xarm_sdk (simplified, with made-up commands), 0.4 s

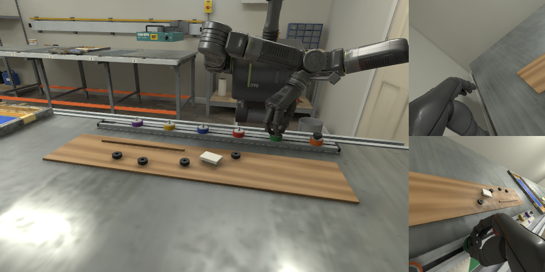R 468 50 45, 0 1 -100, 64 -77 -1, 19, tips 16 36 124, 26 67 126, 6 74 126, -10 41 57, -22 42 51. L 504 383 332, 0 0 -100, -100 0 0, 96, tips 15 12 123, 21 -106 124, 4 -106 125, -13 -107 122, -28 -104 102. Base. Camera 1186 -51 337, -89 -17 -42, -20 98 2
right.set_servo_cartesian([468.5, 49.9, 45.2, -179.4, -0.4, 39.9])
right.set_gripper_position(170)
right.move_thumb(16.2, 36.1, 124.3)
right.move_index(25.9, 66.6, 126.0)
right.move_middle(6.1, 74.0, 125.8)
right.move_ring(-10.0, 41.1, 56.6)
right.move_little(-21.8, 41.7, 51.3)
left.set_servo_cartesian([504.4, 383.1, 332.2, 179.9, -0.3, -90.0])
left.set_gripper_position(850)
left.move_thumb(15.1, 12.0, 123.1)
left.move_index(21.1, -105.7, 124.2)
left.move_middle(4.0, -106.2, 125.3)
left.move_ring(-12.5, -106.9, 121.5)
left.move_little(-28.1, -104.4, 102.2)
base.move(0.0, 0.0, 0.0)

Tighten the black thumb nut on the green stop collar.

right.set_servo_cartesian([465.9, 49.5, 44.4, -179.0, -0.4, 59.8])
right.set_gripper_position(295)
right.move_thumb(15.7, 24.5, 124.3)
right.move_index(23.9, 71.5, 125.6)
right.move_middle(6.1, 79.4, 125.8)
right.move_ring(-10.0, 41.0, 60.0)
right.move_little(-20.8, 39.7, 54.3)
left.set_servo_cartesian([503.6, 383.0, 332.8, 180.0, -0.2, -90.0])
base.move(0.1, 0.1, 0.0)
